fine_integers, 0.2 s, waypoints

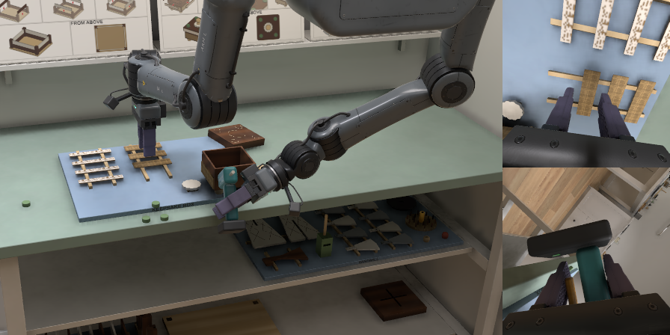R 170 217 827, -13 91 -39, -77 16 61, 51. L 475 307 849, 0 0 -100, 100 0 0, 39. Base. Camera -1166 676 1630, 83 -33 -44, -35 -94 4
16964,21748,82712,-11032,20691,14564,5121,47548,30746,84901,-22197,-22217,50,3902,0,0,0

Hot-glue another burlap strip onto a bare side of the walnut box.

16960,21649,82773,-11026,20689,14566,4846,48035,31287,84432,-22207,-22218,-34,3902,1,-20,0
